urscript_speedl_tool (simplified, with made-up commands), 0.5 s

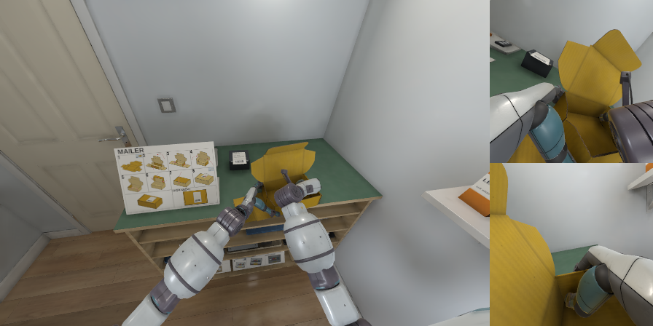R 315 614 603, 14 65 74, 98 -18 -3, 6, tips 20 41 151, 29 66 154, 6 68 155. L 127 615 501, 89 41 21, 22 2 -97, 119, tips 21 25 144, 30 -147 141, 5 -142 148. Base. Camera 1529, 0 62 78, 100 0 0

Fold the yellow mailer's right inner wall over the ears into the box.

right: speedl(in_tool([-0.027, -0.007, 0.022, -0.05, -0.02, 0.09]), a=5)
right: rq_move(255)
right: set_thumb([0.001, -0.002, 0.001])
right: set_index([0.001, 0.002, 0.002])
right: set_middle([0.000, 0.000, 0.000])
left: speedl(in_tool([-0.001, 0.000, 0.000, 0.00, 0.00, 0.00]), a=5)
left: rq_move(0)
left: set_thumb([0.000, 0.002, 0.000])
left: set_index([0.001, -0.003, -0.001])
left: set_middle([-0.001, -0.002, 0.000])
set_base([0.000, 0.000, 0.000])
